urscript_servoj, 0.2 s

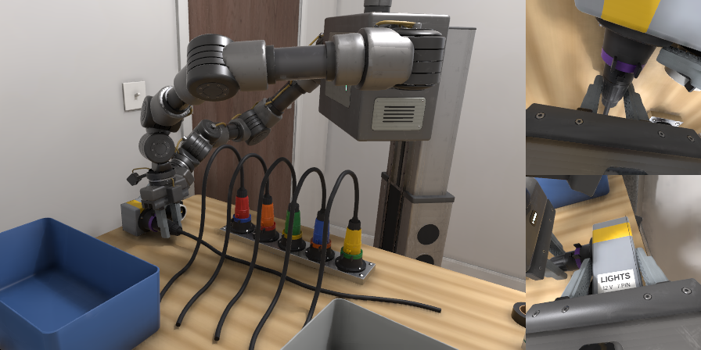R joints 39 21 -55 90 -30 -30 -129, 613 0 65, 55 63 -55, 76 -65 1, 66. L joints 89 -3 -127 64 -65 19 -62, 553 97 33, -13 11 -99, -65 -76 0, 32. Torso joints 771. Base. Camera 449 1031 496, -12 -94 -33, -99 12 2
servoj([0.6776, 0.3648, -0.9561, 1.5755, -0.5157, -0.5199, -2.2539]) # right
rq_move(103) # right
servoj([1.5516, -0.0501, -2.2112, 1.1128, -1.1323, 0.3324, -1.0745]) # left
rq_move(181) # left
set_torso([0.771])
set_base([0.000, 0.000, 0.0000])

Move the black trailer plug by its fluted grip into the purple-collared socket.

servoj([0.6832, 0.3484, -0.9606, 1.5558, -0.5613, -0.4626, -2.2374]) # right
rq_move(126) # right
servoj([1.5661, -0.0911, -2.2393, 1.0470, -1.1404, 0.3939, -1.1431]) # left
rq_move(255) # left
set_base([0.000, 0.000, 0.0006])
